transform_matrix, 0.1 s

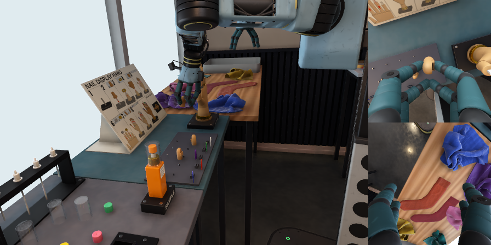R 462 -402 1118, 0 0 -100, 67 74 0, 112, tips 19 -66 131, 19 66 131, -19 66 131, -19 -66 131. L 473 169 989, 21 -1 -98, -1 -100 0, 13, tips 19 13 130, 19 -17 131, -19 -5 127, -19 5 127. Base. Camera -27 976 1275, 51 -78 -36, -85 -52 -7
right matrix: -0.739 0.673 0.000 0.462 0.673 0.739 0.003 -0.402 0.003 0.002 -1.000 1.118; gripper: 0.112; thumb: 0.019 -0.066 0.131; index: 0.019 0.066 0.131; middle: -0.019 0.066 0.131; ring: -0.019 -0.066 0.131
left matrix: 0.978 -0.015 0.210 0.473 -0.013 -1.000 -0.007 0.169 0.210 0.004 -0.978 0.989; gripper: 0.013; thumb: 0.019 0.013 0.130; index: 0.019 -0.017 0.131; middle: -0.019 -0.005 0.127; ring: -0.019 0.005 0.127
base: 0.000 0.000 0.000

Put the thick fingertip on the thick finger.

right matrix: -0.739 0.673 0.000 0.462 0.673 0.739 0.004 -0.402 0.003 0.003 -1.000 1.118
left matrix: 0.905 -0.360 0.227 0.473 -0.348 -0.933 -0.094 0.151 0.245 0.006 -0.969 1.001; gripper: 0.000; thumb: 0.019 -0.008 0.120; index: 0.019 0.018 0.110; middle: -0.019 0.017 0.113; ring: -0.019 -0.018 0.112
